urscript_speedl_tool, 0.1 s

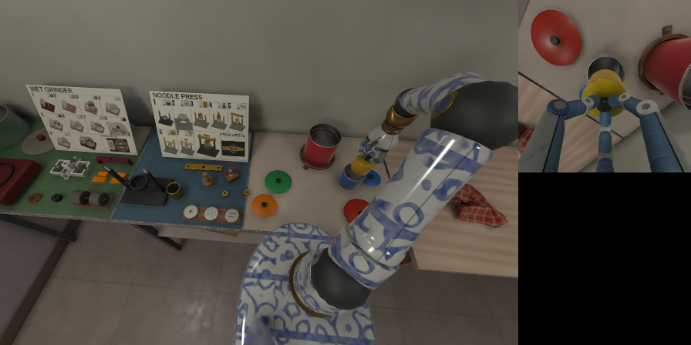R 421 620 459, 0 100 -1, -10 1 100, 15, tips 0 -16 145, 13 7 145, -13 9 146. Base. Head 5 58. Camera 795, 0 85 53, 100 0 0

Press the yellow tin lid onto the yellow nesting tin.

speedl(in_tool([0.001, -0.003, 0.004, 0.00, 0.00, 0.00]), a=5)
rq_move(233)
set_thumb([0.000, 0.000, 0.000])
set_index([0.000, 0.000, 0.000])
set_middle([0.000, 0.000, 0.000])
set_base([0.000, 0.000, 0.00])
set_head([0.00, 0.00])
